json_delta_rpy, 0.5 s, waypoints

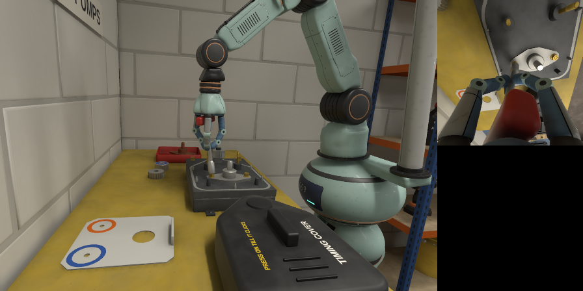R 448 56 1013, -1 0 -100, -76 65 0, 5, tips 0 -8 145, 11 6 144, -11 4 145. Base. Camera 547 748 1161, -18 -96 -21, -98 17 5

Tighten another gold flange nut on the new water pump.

{"arm": {"position": {"x": 0.3, "y": 0.1, "z": -7.7}, "rotation": {"roll": 0.0, "pitch": -0.1, "yaw": 0.1}, "thumb": {"thumb_x": 2.0, "thumb_y": 5.7, "thumb_z": -3.1}, "index": {"index_x": -25.9, "index_y": -8.6, "index_z": -17.8}, "middle": {"middle_x": 25.0, "middle_y": -2.0, "middle_z": -14.9}}}
